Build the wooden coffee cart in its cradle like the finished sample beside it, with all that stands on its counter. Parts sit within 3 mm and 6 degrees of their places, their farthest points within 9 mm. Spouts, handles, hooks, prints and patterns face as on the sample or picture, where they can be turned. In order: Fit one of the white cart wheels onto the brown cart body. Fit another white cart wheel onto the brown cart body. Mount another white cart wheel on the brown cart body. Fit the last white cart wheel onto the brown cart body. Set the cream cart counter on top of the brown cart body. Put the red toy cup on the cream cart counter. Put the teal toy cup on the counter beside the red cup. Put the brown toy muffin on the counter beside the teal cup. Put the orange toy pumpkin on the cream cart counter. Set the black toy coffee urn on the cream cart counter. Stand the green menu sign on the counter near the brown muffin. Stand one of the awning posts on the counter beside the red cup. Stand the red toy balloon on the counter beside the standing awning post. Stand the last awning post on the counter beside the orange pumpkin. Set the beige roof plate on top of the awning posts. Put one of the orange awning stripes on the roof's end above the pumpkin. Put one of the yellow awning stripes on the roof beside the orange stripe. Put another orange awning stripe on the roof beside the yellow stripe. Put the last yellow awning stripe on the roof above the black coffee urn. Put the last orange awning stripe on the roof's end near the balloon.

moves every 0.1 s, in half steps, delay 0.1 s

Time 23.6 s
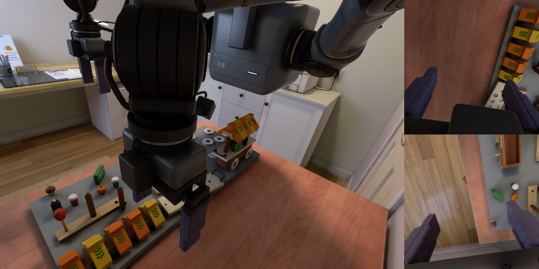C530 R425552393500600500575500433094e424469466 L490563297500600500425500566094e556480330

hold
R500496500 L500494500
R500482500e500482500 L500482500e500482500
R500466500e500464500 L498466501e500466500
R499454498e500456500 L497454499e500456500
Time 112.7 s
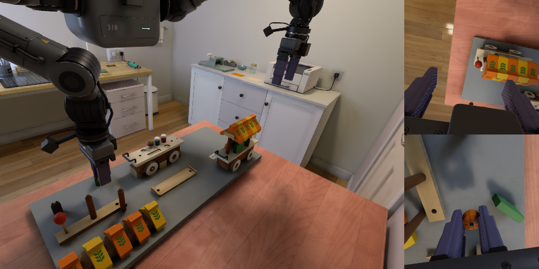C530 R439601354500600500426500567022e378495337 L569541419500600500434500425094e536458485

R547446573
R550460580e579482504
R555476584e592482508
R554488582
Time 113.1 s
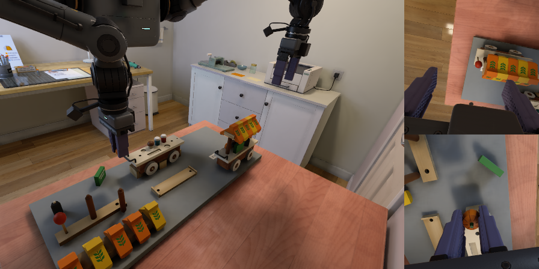C530 R449589370500600500426500567022e391490337 L569542419500600500434500425094e536458485

R544510567
R528530546
R514538522
R504538507
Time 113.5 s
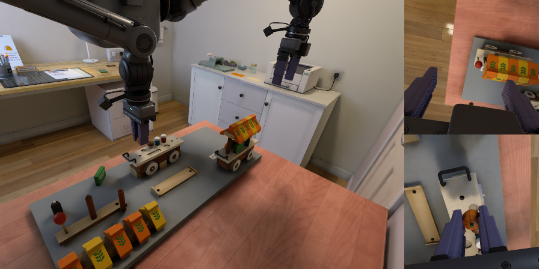C530 R458590384500600500426500567022e408491341 L569542419500600500434500425094e536458485

R500526500
hold
hold
hold
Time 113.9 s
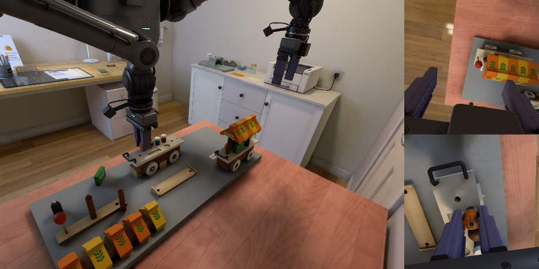C530 R458596385500600500426500567022e410495341 L569542419500600500434500425094e536458485

R499502498500498500500
R499506498
R499514498
R498516501
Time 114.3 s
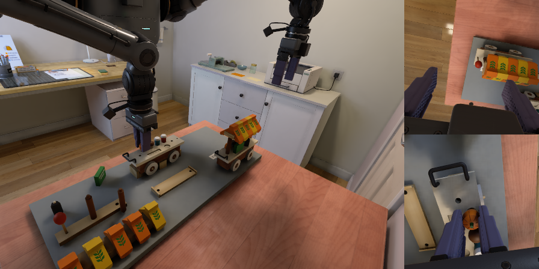C530 R458597385500600500426500567022e409495341 L569542419500600500434500425094e536458485

R498510501
hold
hold
R500502500500500500510
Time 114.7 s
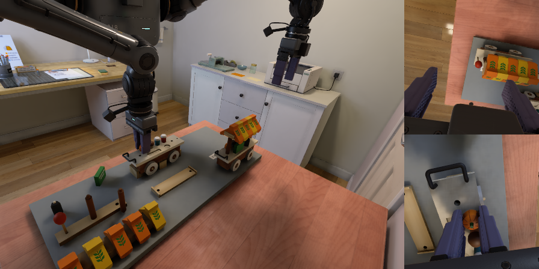C530 R458598385500600500426500567022e409497341 L569542419500600500434500425094e536458485

R500502500500500500509
hold
hold
hold
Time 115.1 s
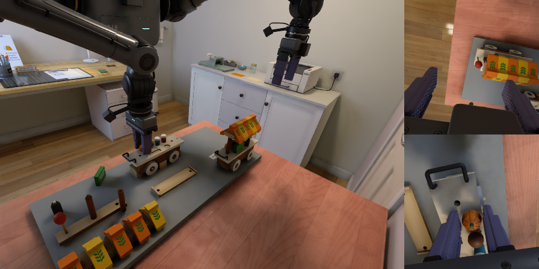C530 R458599385500600500426500567032e409497341 L569542419500600500434500425094e536458485

R500488500
R499470498500500500505
R488456486500494500500
R475452470500486500500
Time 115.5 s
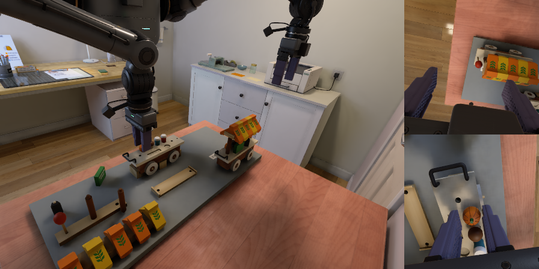C530 R458594385500600500425500566031e409495341 L569542419500600500434500425094e536458485

R458470450500478500500e432470486
R443494433500470500500e415484488
R434510426500466500500e402498490
R434516426500466500500e403506496
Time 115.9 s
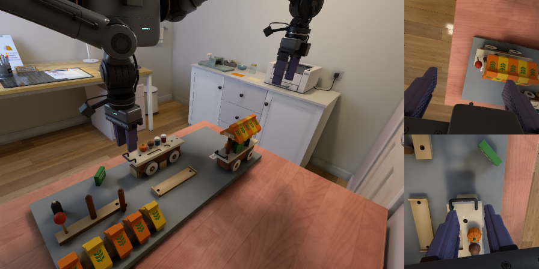C530 R448590372500600500414500551036e394489338 L569542419500600500434500425094e536458485

R436520425500466500500e411504501
R436520425500464500500
R437520422500464500500
R436522425500466500500
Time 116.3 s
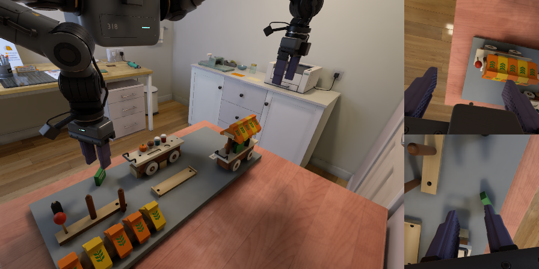C530 R432595353500600501403500524036e369491338 L569542419500600500434500425094e536458485

R437520427498466501500
R440518428498466501500e436514515
R449516441500472500500e451516514
R462512457500480500500
